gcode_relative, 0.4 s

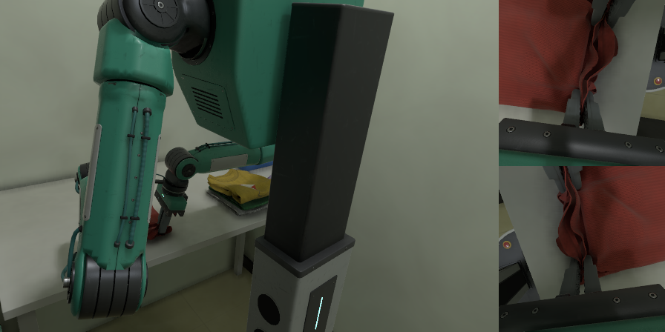R 307 99 32, 15 22 -96, 98 -15 11, 7. L 326 210 33, 9 -25 -96, -99 9 -12, 7. Base. Camera -475 513 603, 67 -63 -38, -66 -75 9

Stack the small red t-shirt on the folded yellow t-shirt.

T1 G91 G1 X7.0 Y-0.5 Z30.9 A-0.1 B0.6 C0.9 S6.7
T2 G91 G1 X6.2 Y0.2 Z29.7 A0.2 B0.2 C0.0 S7.2
